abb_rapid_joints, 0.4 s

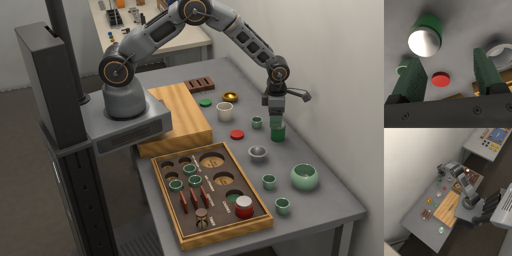R joints 31 49 89 0 43 6, 499 -265 910, -1 0 -100, -61 -80 0, 63. Torso joints 581. Base. Camera -351 -1250 1725, 39 74 -55, 86 -51 -7
MoveAbsJ [31.1,49.2,88.5,-0.2,42.7,6.3], vmax, fine, tool0;
g_MoveTo 63.1;
Set_torso [580.7];
Set_base [0.0,0.0,0.0];

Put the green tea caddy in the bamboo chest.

MoveAbsJ [27.9,52.3,84.7,0.6,43.2,7.0], vmax, fine, tool0;
Set_base [0.1,0.0,0.0];
